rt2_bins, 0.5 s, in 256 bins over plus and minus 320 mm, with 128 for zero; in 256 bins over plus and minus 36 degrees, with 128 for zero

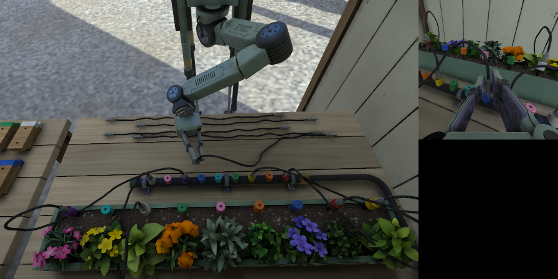R 791 -63 125, 95 28 -13, 30 -95 11, 14. Base. Camera 1123 -18 716, -56 -1 -83, 1 100 -2

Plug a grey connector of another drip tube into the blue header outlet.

0 138 130 124 154 112 119 255 128 128 128
